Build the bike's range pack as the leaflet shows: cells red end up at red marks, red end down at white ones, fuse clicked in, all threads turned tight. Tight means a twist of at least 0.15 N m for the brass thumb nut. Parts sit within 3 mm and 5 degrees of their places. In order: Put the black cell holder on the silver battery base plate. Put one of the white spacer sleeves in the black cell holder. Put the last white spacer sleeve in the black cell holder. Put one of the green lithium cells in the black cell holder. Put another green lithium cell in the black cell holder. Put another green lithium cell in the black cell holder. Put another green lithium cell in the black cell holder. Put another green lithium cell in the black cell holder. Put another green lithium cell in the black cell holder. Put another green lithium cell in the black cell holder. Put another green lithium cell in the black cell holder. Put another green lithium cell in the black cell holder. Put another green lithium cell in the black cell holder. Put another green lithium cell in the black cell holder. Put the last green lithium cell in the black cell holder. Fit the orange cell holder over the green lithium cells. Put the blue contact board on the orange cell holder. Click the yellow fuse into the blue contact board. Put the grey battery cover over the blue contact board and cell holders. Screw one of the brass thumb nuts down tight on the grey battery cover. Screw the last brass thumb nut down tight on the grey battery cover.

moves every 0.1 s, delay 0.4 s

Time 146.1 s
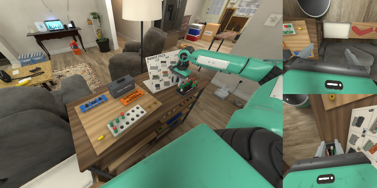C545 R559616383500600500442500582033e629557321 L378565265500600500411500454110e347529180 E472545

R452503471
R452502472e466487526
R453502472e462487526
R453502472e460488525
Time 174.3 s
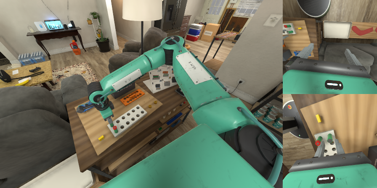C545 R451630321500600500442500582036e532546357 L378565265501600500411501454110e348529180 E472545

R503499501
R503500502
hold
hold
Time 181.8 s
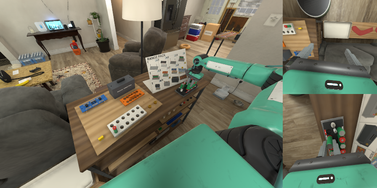C545 R597634401500600500442500582020e632561317 L378565265500600500411500454110e347529180 E472545

R500504499
R500504499
R500504499
R500504499
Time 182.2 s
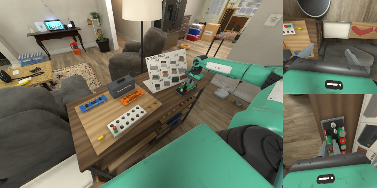C545 R597636401500600500442500582020e632561317 L378565265500600500411500454110e347529180 E472545

R500504499
R499504499
R499502498
R500500498
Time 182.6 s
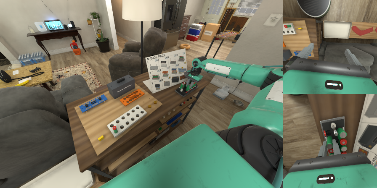C545 R597638401500600500442500582020e632561318 L378565265500600500411500454110e347529180 E472545

hold
hold
R500501499500500500510
hold
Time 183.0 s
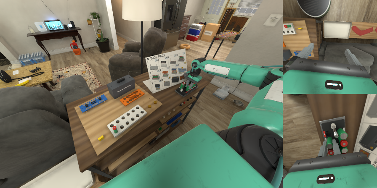C545 R597640401500600500442500582020e631561318 L378565265500600500411500454110e347529180 E472545

hold
hold
R500495498
R500484498
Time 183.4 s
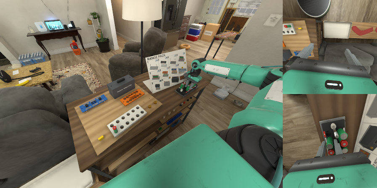C545 R597640401500600500442500582030e631561318 L378565265500600500411500454110e347529180 E472545

R500472499
R497461498
R493455495
R485454489
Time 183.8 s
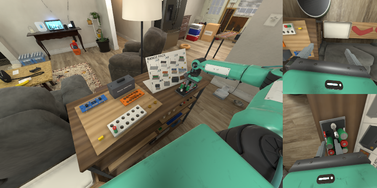C545 R597639401500600500442500582030e631561318 L378565265500600500411500454110e347529180 E472545

R476459482
R466474476
R458489471
R455498469
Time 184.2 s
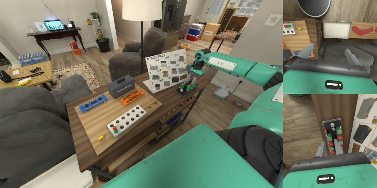C545 R595622400500600501442499582030e633561316 L378565265500600500411500454110e347529180 E472545

R455502468499499500500
R454504468e493493510 Le500500502
R454504468499500500503
R455502469
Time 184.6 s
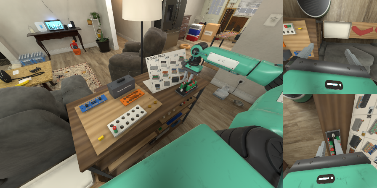C545 R579613390500600501442499582030e634561314 L378565265500600500411500454110e347529180 E472545

R455503469
R454504469
R454504469e480486522
R455503468
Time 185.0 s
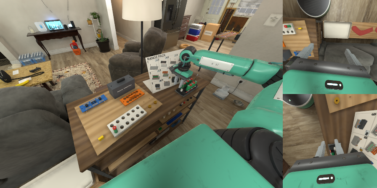C545 R559614377501600500442500581033e632558318 L378565265500600500411500454110e347529180 E472545

R455502469
R455503469
R456503469
R455503469e461487528
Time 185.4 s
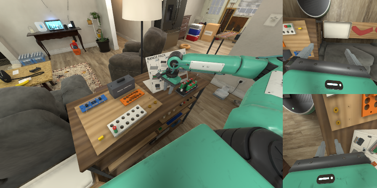C545 R538616364501600500442500581033e624554326 L378564265500600500411500454110e347529180 E472545

R455503469e454487528
R455503469e452487526
R456503469
R456503470
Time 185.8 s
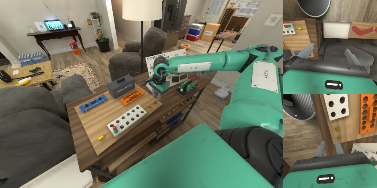C545 R518617350501600500442500581033e611549338 L378564265500600500411500454110e347529180 E472545

R455503470
R455503470e441495516
R456503470500500501503e439494511
R456503470e439496507
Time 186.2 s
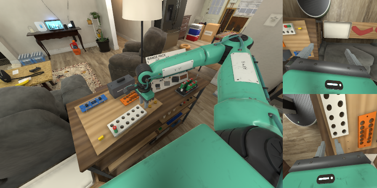C545 R499619337501600500442500581033e590543349 L378564265500600500411500454110e348529180 E472545

R457505470
R459509471
R464513475
R476517483
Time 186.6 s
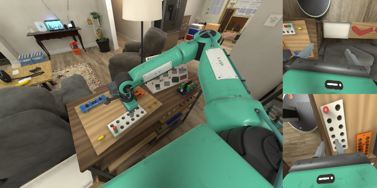C545 R478621324500600500442500581036e564541357 L378565265500600500411501454110e348529180 E472545

R489517492
R498510497
hold
hold
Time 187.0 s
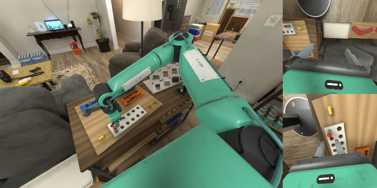C545 R461626313500600500442500581036e540543357 L378565265501600500411501454110e348529180 E472545

hold
hold
hold
R503500501
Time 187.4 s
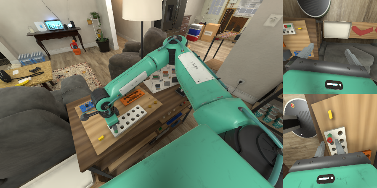C545 R459630312500600500442500581036e534546357 L378565265500600500411501454110e348529180 E472545

hold
hold
hold
R502507500e497501499
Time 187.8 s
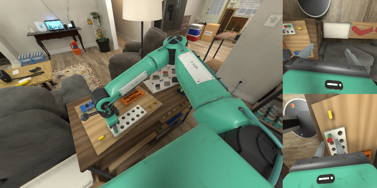C545 R459630312500600500442500581036e535546357 L378565265501600500411501454110e348529180 E472545

R502514500e496506500
R502516500
R501516500
R501515500
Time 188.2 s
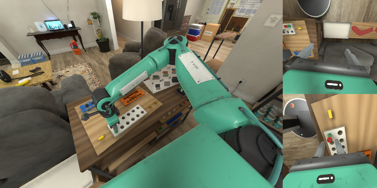C545 R459630312500600500442500581036e535546357 L378565265501600500411501454110e348529180 E472545

R501512499
R501507499
hold
hold
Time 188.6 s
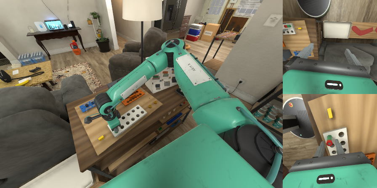C545 R460638312500600500442500581036e534549358 L378565265501600500411501454110e348529180 E472545

R502499499500500500474
hold
hold
R501499500
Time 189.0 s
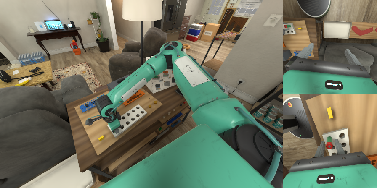C545 R460641312500600500442500581036e533552358 L378565265501600500411501454110e348529180 E472545

hold
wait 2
R501487499
R501475500
R504469502
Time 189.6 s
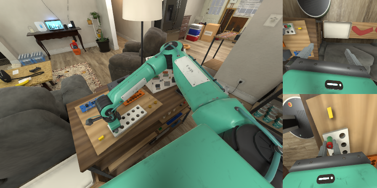C545 R460641312500600500442500581020e533552358 L378565265501600500411501454110e348529180 E472545

R508468504
R520472512e528483500
R533477520e545485501
R542483526e556492500
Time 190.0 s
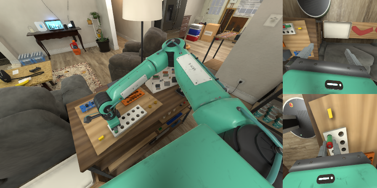C545 R460634312500600500442500581020e534549358 L378565265501600500411501454110e348529180 E472545

R545487528e558496497
R545490528e559499494
R544490528e557500490
R544491528
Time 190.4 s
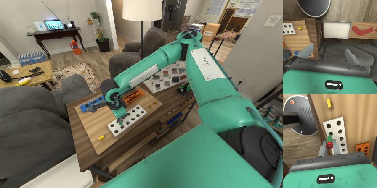C545 R470622319499600500442500581020e547541358 L378565265501600500411501454110e348529180 E472545

R545490529
R545490529
R545490529e552505477
R545491528
